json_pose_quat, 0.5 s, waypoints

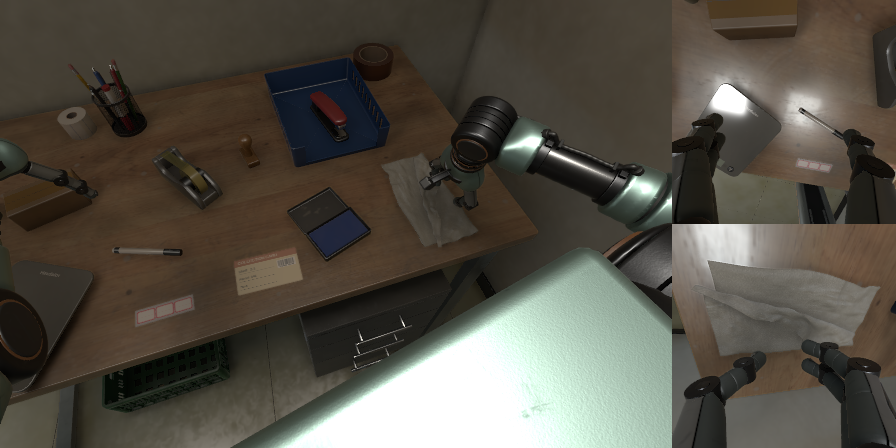R 411 -457 73, 22 -24 -95, 98 2 22, 38, tips 0 -28 145, 12 27 146, -12 27 146. L 656 237 160, 0 0 -100, 0 -100 0, 126, tips 0 75 145, 12 -74 147, -12 -74 147. Camera 116 -35 647, 48 -26 -84, -47 -88 0
{"right": {"position": [0.411, -0.457, 0.073], "rotation": [0.164, 0.699, 0.696, -0.006], "gripper": 0.038, "thumb": [0.000, -0.028, 0.145], "index": [0.012, 0.027, 0.146], "middle": [-0.012, 0.027, 0.146]}, "left": {"position": [0.656, 0.237, 0.160], "rotation": [0.001, -1.000, 0.000, 0.001], "gripper": 0.126, "thumb": [0.000, 0.075, 0.145], "index": [0.012, -0.074, 0.147], "middle": [-0.012, -0.074, 0.147]}}

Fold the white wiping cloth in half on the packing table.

{"right": {"position": [0.489, -0.507, 0.061], "rotation": [-0.003, 0.859, 0.512, -0.003], "thumb": [0.000, -0.027, 0.145], "index": [0.012, 0.026, 0.146], "middle": [-0.012, 0.026, 0.146]}, "left": {"position": [0.657, 0.237, 0.160], "rotation": [0.000, -1.000, 0.000, 0.001]}}
